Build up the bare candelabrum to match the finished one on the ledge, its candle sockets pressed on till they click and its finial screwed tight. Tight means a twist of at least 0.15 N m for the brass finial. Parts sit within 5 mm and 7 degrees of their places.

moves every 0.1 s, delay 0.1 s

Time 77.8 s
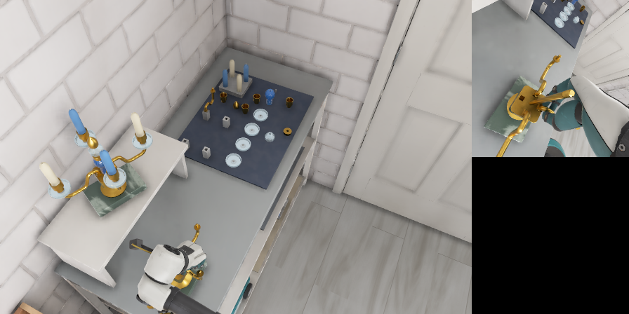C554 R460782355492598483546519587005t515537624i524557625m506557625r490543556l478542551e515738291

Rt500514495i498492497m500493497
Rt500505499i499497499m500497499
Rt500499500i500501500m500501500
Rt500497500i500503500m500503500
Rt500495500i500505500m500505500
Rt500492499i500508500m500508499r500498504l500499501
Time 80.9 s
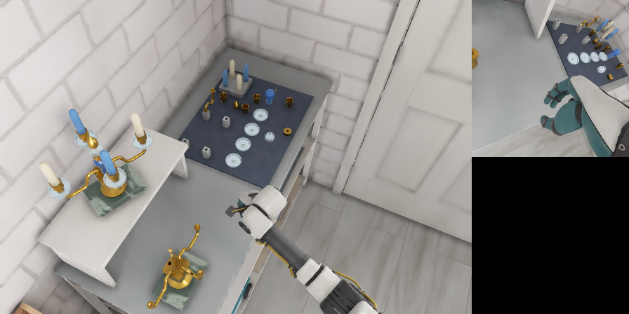C554 R505791398496598481469516594021t515529624i524565625m506565626r490540566l479539560e560748318

hold
hold
B500499500
B500497502
B500493504
B500488505
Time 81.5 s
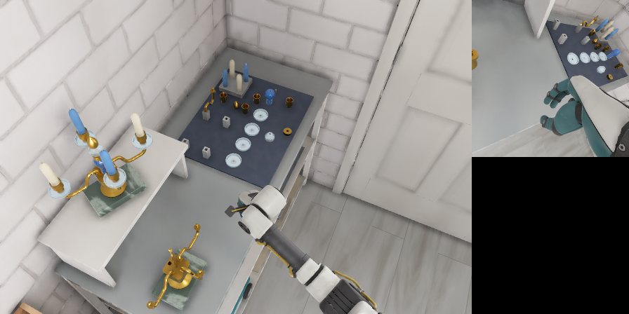C554 R504791398496598482469516594021t515529624i524565625m506565626r490540566l479539560e560748319

B501484506
B501481508
B501477510
B501473512
B502470514
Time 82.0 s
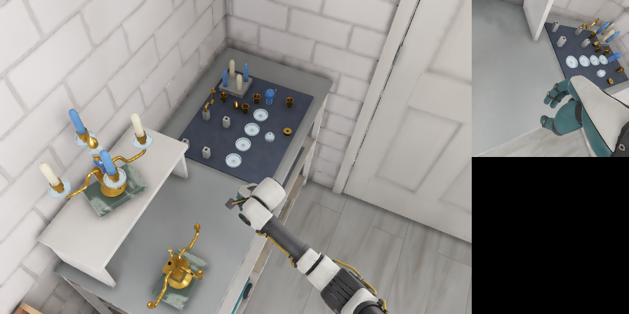C554 R504791405496598481466516593021t515529624i524565625m506565626r490540566l479539560e562748327

B502467515
B501463516
B501460517
B502458519
B503455520
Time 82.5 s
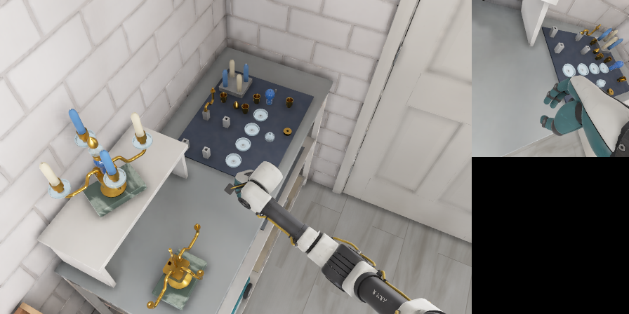C554 R502791418497598481461516591021t515529624i524565625m506565626r490540566l479539560e565748343

B503452521
B503450522
B503449522
B503448523
B503447524
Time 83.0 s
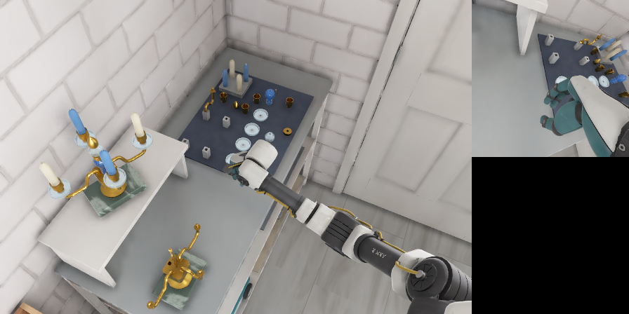C554 R499791434499598481455516588021t515529624i524565625m506565626r490540566l479539560e567748366

B503446524
B503444524
B503444525
B503444525
B503444524
